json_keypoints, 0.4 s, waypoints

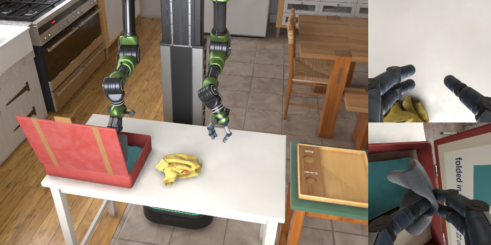R 595 -150 203, 57 0 -82, 82 -6 57, 0, tips 0 -7 142, 12 11 146, -12 10 145. L 362 287 98, 0 0 -100, 42 91 0, 40, tips 0 29 145, 12 -28 146, -12 -28 146. Base. Camera 1903 487 1232, -81 -20 -56, -23 97 -1
{"right": {"points": [526.7, -150.2, 301.2, 586.7, -149.2, 196.8, 603.4, -150.5, 208.4], "thumb": [0.0, -7.1, 141.7], "index": [11.5, 11.2, 146.0], "middle": [-11.5, 9.8, 144.8]}, "left": {"points": [362.2, 287.1, 217.9, 375.1, 314.6, 98.0, 349.8, 259.9, 97.8], "thumb": [0.0, 29.2, 145.1], "index": [11.5, -28.4, 146.2], "middle": [-11.5, -27.9, 146.2]}, "base": [0.0, 0.0, 0.000]}

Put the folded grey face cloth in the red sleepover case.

{"right": {"points": [577.6, -156.7, 265.8, 634.5, -156.3, 159.6, 651.7, -156.4, 170.8], "thumb": [0.0, 14.7, 129.1], "index": [11.5, -11.1, 134.4], "middle": [-11.5, -10.6, 134.4]}, "left": {"points": [362.4, 287.2, 217.8, 375.2, 314.6, 97.9, 349.9, 260.0, 97.8], "index": [11.5, -29.2, 146.5], "middle": [-11.5, -27.7, 146.2]}, "base": [-0.1, 0.0, 0.000]}
